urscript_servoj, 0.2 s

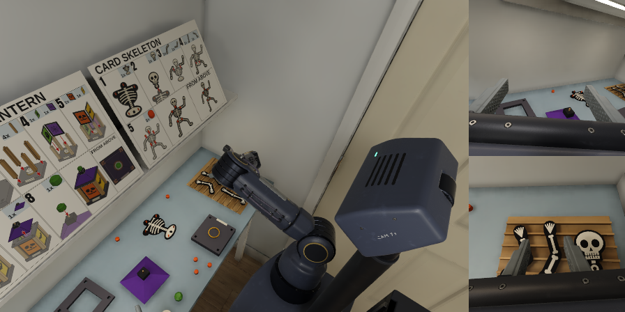R joints -15 72 -74 99 123 64 62, 584 -374 63, 71 13 -69, 19 -98 0, 48. L joints 62 12 -1 142 91 77 11, 361 306 246, 92 -39 -7, -38 -92 6, 110. Torso joints 512. Base. Camera 68 346 1053, 36 -61 -70, -81 -58 10
servoj([-0.2544, 1.2496, -1.2965, 1.7346, 2.1445, 1.1209, 1.0785]) # right
rq_move(144) # right
servoj([1.0768, 0.2099, -0.0257, 2.4762, 1.5864, 1.3463, 0.1992]) # left
rq_move(0) # left
set_torso([0.512])
set_base([0.000, 0.000, 0.0000])

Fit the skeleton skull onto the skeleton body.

servoj([-0.1412, 1.2500, -1.3071, 1.6417, 2.1104, 1.1510, 1.1029]) # right
servoj([1.0761, 0.2038, -0.0253, 2.4768, 1.5865, 1.3456, 0.2044]) # left
set_torso([0.511])
